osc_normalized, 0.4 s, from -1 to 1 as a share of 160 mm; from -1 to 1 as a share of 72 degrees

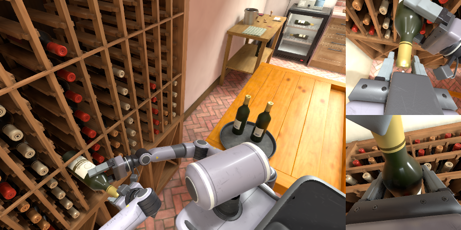R 460 294 1073, 15 99 1, -2 0 100, 78. L 348 257 1070, 73 22 -64, 29 -96 -1, 42. Camera -59 330 1781, 58 -48 -66, -64 -77 0

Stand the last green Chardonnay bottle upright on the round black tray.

[-0.079, -0.024, 0.006, 0.000, 0.000, 0.000, -0.29, 0.048, 0.088, 0.344, 0.000, 0.000, 0.000, 0.10]
